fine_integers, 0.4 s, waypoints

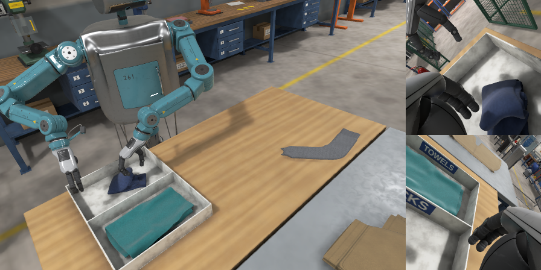R 449 -342 930, 0 0 -100, 100 0 0, 59, tips 15 10 125, 21 84 126, 4 84 125. L 417 -141 888, 0 1 -100, -28 96 0, 50, tips 15 -15 124, 21 -79 125, 4 -80 125. Base. Camera 1301 -170 1594, -77 29 -57, 41 91 -8
44917,-34159,93049,-22178,-22245,-2,5947,1504,968,12461,2137,8396,12559,390,8432,12532,41674,-14127,88821,-4397,31088,82,4973,1468,-1457,12408,2098,-7896,12489,370,-7964,12510,0,0,0

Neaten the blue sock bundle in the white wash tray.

44899,-34177,93099,-22181,-22243,-8,6037,1508,918,12460,2135,8436,12559,394,8395,12535,41511,-14866,88579,712,31436,-21,4995,1479,-1429,12408,2095,-7859,12491,374,-7903,12507,1,-1,0
